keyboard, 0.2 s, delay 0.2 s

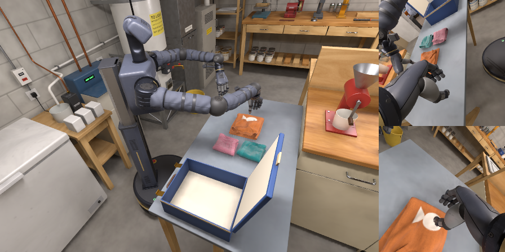R 341 771 1046, -4 100 -7, 48 8 87, 41, tips 15 19 124, 21 75 125, 4 75 125, -13 75 122, -28 77 109. L 151 718 1208, 0 100 5, -12 -5 99, 35, tips 15 -22 124, 21 -72 125, 4 -72 125, -12 -72 122, -28 -74 109. Base. Camera 854, -6 64 77, 100 9 0

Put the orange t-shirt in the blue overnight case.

R> f1 w1
